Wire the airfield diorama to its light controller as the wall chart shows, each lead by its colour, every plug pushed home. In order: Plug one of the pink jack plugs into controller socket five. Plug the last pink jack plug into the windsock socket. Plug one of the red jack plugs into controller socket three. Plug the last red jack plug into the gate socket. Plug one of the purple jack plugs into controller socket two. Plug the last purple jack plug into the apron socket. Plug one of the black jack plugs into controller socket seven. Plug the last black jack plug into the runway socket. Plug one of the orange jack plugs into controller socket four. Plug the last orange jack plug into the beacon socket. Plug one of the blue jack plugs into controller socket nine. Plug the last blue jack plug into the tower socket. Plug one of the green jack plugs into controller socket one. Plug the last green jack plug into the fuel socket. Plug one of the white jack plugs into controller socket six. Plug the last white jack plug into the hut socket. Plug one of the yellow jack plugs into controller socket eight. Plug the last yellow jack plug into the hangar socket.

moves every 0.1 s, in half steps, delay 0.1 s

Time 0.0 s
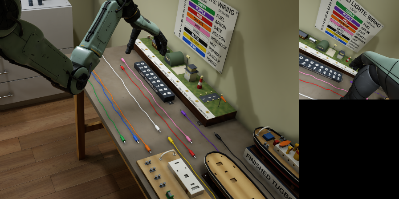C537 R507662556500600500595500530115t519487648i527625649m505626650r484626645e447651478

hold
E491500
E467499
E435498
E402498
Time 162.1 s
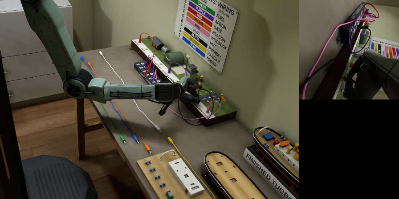C537 R573711548589544514484502599000t522543629i525566631m508554576r487552568e445690523

R498506498496500522500
R498508498491500541500
R501510496490500549500
R499512496493500539500
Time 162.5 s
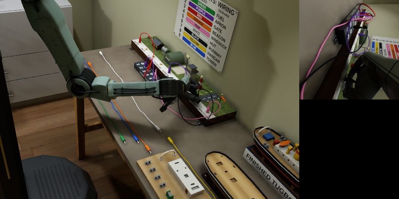C537 R573712548581557512484502599000t522543629i525567631m508554576r487552568e450688523

R495514495496500522500
R495516495
R497518493
R501518494
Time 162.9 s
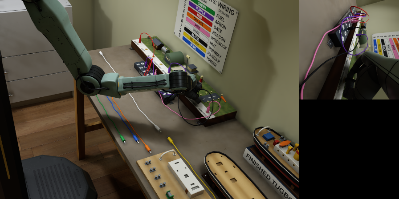C537 R573713548570570511483502599000t521543629i525567631m508554576r487552568e457684523

R503518496
R502518498
R498518500
R496520499
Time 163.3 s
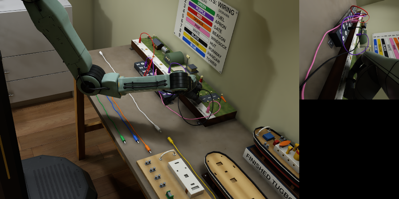C537 R573713548570571511483502599000t521543628i524567631m508554576r487552568e458684523

R494522497
Rt505514494i504482487
hold
R494514497
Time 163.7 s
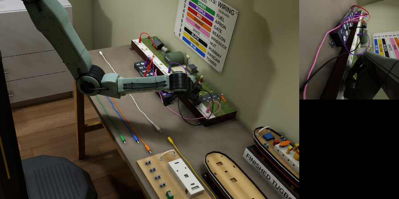C537 R573714548570571510484502599000t521543628i525567631m508554576r487552568e457684523

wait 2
R494510497t503507497i502490494
R492506497t499500500i500499500
R490500496t500499500i500501500
R488490496t500499500
R484476497t500499500i500501500
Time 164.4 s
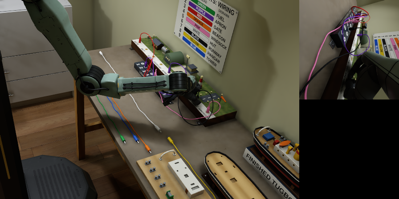C537 R572714548569571510483502599000t520542629i524568632m508554576r487552568e457684523

R478464498499502504500t500498500i500502500m500500501r500500501
R467450501498504514500t501495500i499507499m500499506r500498505
R454440509496508522500t502493501i499508499m500499507r500499506
R433452527498520526500t501495500m500500507r500499506
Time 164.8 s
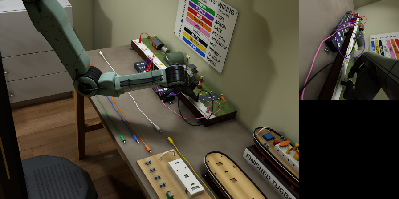C537 R566707547566574509485502599003t521540628i524571631m508554577r487551569e455685523

R414472544499530528500t501498500m500500507r500499506
R403490557502532527500m500500506r500499506
R399500560502532523500m500499505r500499504
R399504558503532519500r500499502
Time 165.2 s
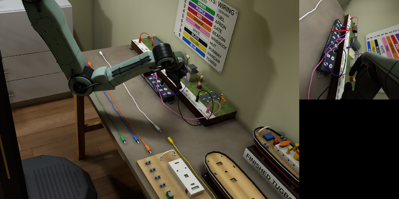C537 R545700557549587495507501600010t522536629i524577630m508553587r487549578e442691530

R399504558505532517500
R399502560506532515500r500500501
R399502558506530515500
R399504558508530515500
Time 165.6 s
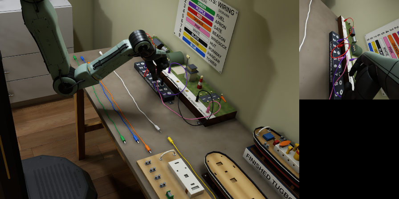C537 R521701570536592488532500595010t522536629i524577630m508552589r487548580e424695533

R399504558508530513500
R401504557508528513500
R406506555510526514500
R410508552510526512500
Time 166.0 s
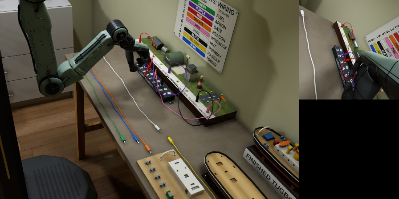C537 R498702583523596486553499585010t522536629i524577630m508552589r487549580e410697530

R417508547509524510500
R422510544509522510500
R424512544511520510500
R426512542511520510500
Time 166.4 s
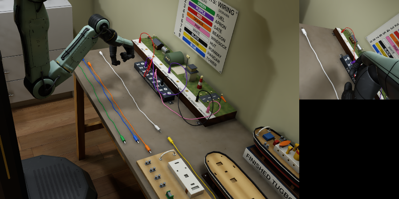C537 R479704593514598489568498573010t522536629i524577630m508552589r487549580e404696524

R426514542509520508500
R426516542509520508500
R426520540509520508500
R426522540511520508500
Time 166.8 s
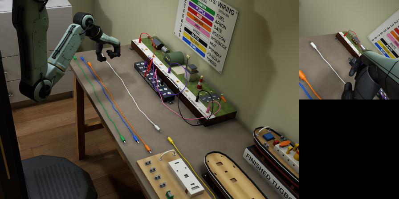C537 R465707602508599494578498563010t522536629i524577630m508552589r487549580e403696520

R428526541511518508500
R441526535507516505500
R455522527506512503500
R468516519506508503500
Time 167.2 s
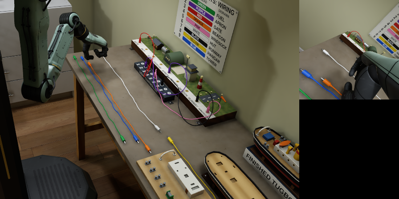C537 R448713611504600500587496550010t522536629i524577630m508552589r487549580e407696518

R480512511503504505500
hold
hold
R500500500500500500500
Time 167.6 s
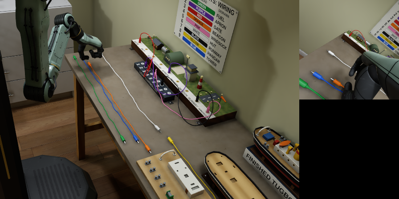C537 R444715614503600502588497547010t522536629i524577630m508552589r487549580e407696518

hold
hold
R497512504
R494526509t500501500
R494538511500502500500
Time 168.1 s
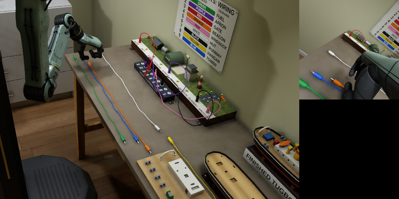C537 R444717614503600501588497547010t522536629i524577630m508552589r487549580e407696517

R494544511
R497538508
R497530504
R498522500
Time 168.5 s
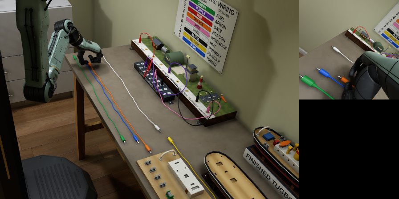C537 R443725616503600501589497546009t522537628i524577630m508552589r487549580e407696517

R500514500
hold
Rt500499501
Rt500499502
